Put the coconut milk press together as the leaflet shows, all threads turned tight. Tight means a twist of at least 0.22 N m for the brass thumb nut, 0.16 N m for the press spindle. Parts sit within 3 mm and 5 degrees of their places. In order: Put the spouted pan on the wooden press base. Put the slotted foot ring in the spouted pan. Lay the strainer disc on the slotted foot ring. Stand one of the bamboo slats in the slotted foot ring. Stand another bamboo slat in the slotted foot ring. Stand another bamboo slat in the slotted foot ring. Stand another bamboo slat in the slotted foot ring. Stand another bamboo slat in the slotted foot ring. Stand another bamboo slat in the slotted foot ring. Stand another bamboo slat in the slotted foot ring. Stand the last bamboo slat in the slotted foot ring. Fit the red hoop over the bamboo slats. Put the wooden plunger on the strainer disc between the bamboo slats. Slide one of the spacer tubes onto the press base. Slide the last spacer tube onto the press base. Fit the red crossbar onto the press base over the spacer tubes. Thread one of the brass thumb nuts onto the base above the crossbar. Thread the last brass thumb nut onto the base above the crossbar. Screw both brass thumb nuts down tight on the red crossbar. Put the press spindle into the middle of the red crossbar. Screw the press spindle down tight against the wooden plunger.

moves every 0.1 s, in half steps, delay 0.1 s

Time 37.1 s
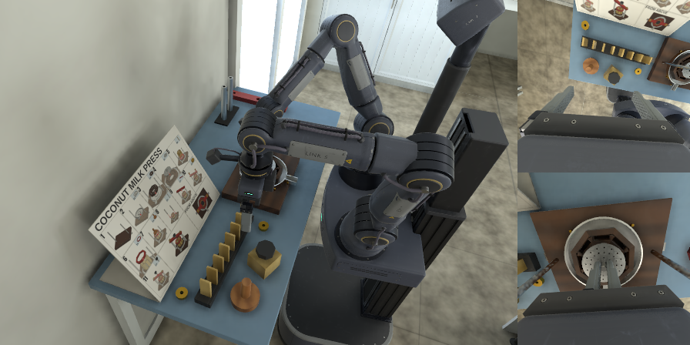C546 R520730488500600500532500595011e568623525 L507670389500600500519500598110e584613375

R502510500
R502510502
R502508500
R502508500
R504506501
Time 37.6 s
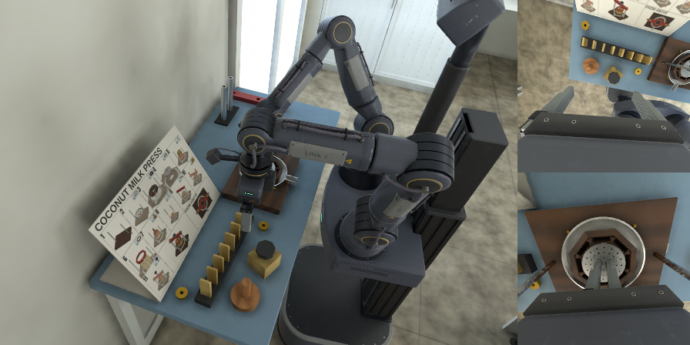C546 R519733488500600500531500595011e567624525 L507670389500600500519500598110e584613375

hold
hold
R502500500500500500519
R502502500
hold
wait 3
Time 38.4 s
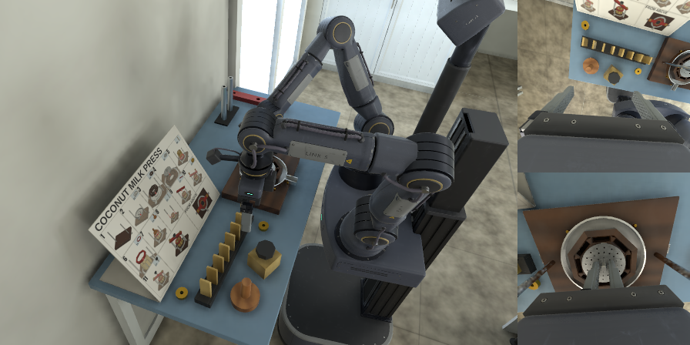C546 R520734488500600500531500595023e566624525 L507670389500600500519500598110e584613375

hold
hold
R500476502500500502500 L502512514500502500494
R497456504e524490514 L501530531500504500480
R489454516500502500500 L500550551500504500500
R476464535500504500500 L499566567500506500464
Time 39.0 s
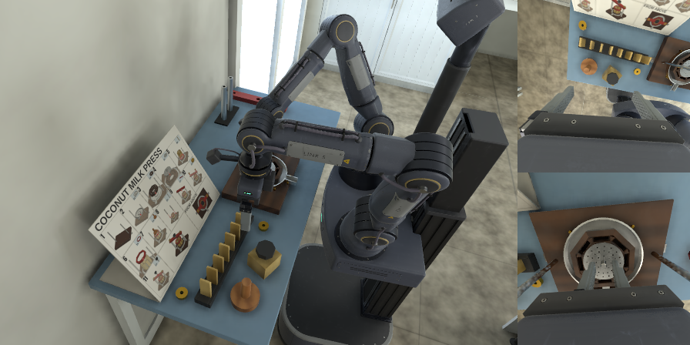C546 R519729488499600500531500595030e569623526 L507673392500600500520500598110e583613375

R460470558500508500500 L498574575500508502500
R450470581500510500500 L497580579500508502460
R459472601500510500500 L496582583500508500473
R480476608500510500500 L496582583502508500472
R513484608500512502500 L499582581502508500500
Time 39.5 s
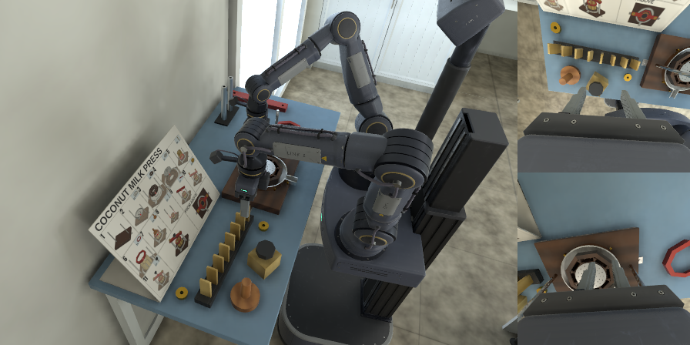C546 R509721506500600500538500593030e572623532 L506694412500600499527500596059e573614378

R544492603500512500500 L499582579500508502485
R567506594500510500500 L499576577500508502500
R578520582500510500500 L499566567502506500494
R585534577502510500500 L498552550502506500500
R585546575502510500503 L498536534
